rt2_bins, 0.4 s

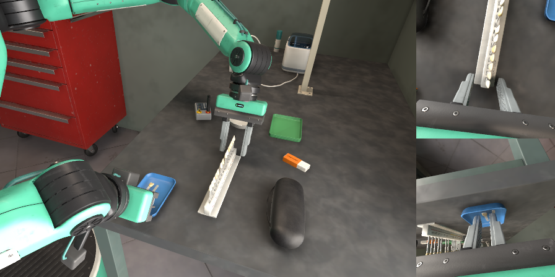R 548 108 23, -12 69 -71, -98 -18 -1, 15. L 628 341 28, 6 -34 -94, -98 -19 0, 40. Camera 827 -174 438, -38 72 -58, 87 49 4

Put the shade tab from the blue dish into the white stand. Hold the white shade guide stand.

0 128 128 127 128 128 128 221 129 127 125 128 128 128 162
